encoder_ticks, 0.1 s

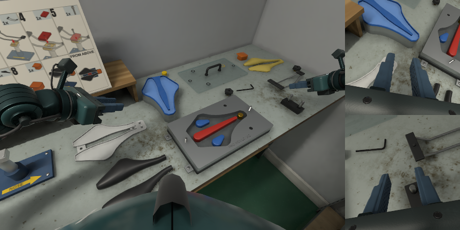R joints 54 53 -40 47 -85 53 -47, 651 -504 928, 70 28 -66, 35 -93 -2, 38. L joints 25 60 -27 133 -123 55 16, 451 162 1009, 63 -53 -57, -65 -76 1, 25. Torso joints 403. Base. Head 0 47. Camera 109 0 1331, 68 0 -73, 0 -100 0
2666,2647,1596,2585,1081,2651,1515,38,2335,2727,1736,3564,649,2676,2225,25,403,0,0,2048,2047,2582

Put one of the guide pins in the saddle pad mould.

2682,2624,1594,2528,1077,2647,1488,38,2334,2728,1736,3564,649,2675,2225,25,403,0,0,2048,2047,2582
